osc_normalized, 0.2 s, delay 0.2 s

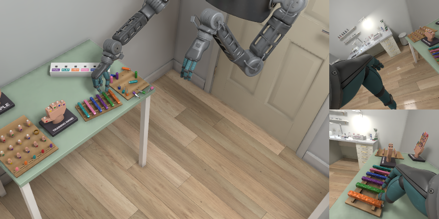R 530 -419 807, 26 40 -88, 91 -40 9, 8, tips 15 30 125, 15 63 126, 6 44 75, -10 40 66. L 460 -3 1138, 0 0 -100, -100 0 0, 96, tips 15 12 123, 21 -106 124, 4 -106 125, -13 -107 122. Base. Camera 1614 468 2301, -58 -29 -76, -51 85 7

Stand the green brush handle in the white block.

[-0.001, 0.001, -0.016, 0.000, 0.000, 0.000, 0.83, 0.000, 0.000, 0.000, 0.000, 0.000, 0.000, 0.000, 0.000, 0.000, 0.000, 0.000, 0.000, 0.000, 0.000, 0.000, 0.000, 0.000, 0.000, -1.00, 0.000, 0.000, 0.000, 0.000, 0.000, 0.000, 0.000, 0.000, 0.000, 0.000, 0.000, 0.000, 0.000, 0.000, 0.000]
